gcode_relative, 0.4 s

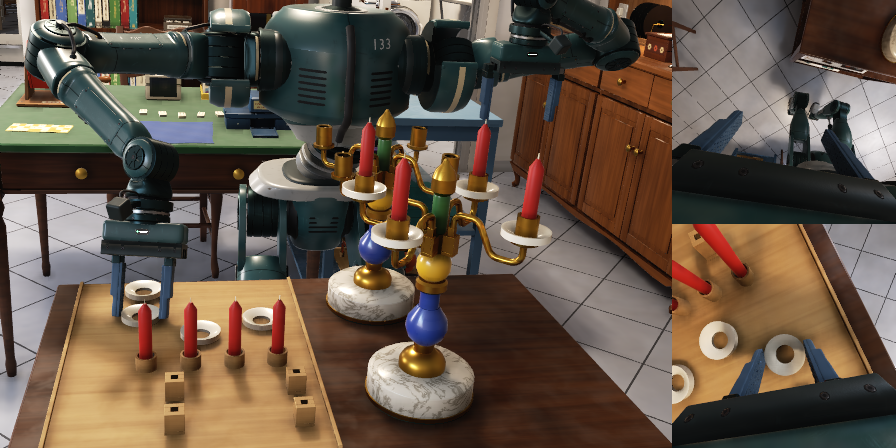R 529 -353 25, 42 -7 -90, -18 -98 -1, 53. L 260 282 252, 0 0 -100, 0 -100 0, 110. Base. Camera 1520 -290 543, -91 19 -36, 18 98 7

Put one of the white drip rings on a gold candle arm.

T1 G91 G1 X0.1 Y0.1 Z6.9 A0.0 B0.0 C0.0 S42.3
